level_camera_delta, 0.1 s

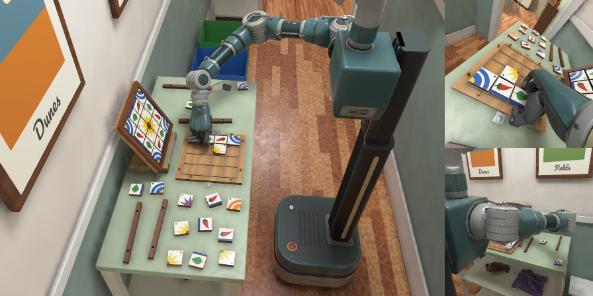R -52 1087 1021, 16 99 -3, -9 -2 -100, 31, tips 16 15 108, 16 79 109, 7 43 71, -10 40 62, -22 40 56. Base. Camera 1105, 0 74 67, 100 0 0

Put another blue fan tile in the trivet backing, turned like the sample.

R504481510501499500501t500501500i500500500m500500503r500500502l500500502 B500500500
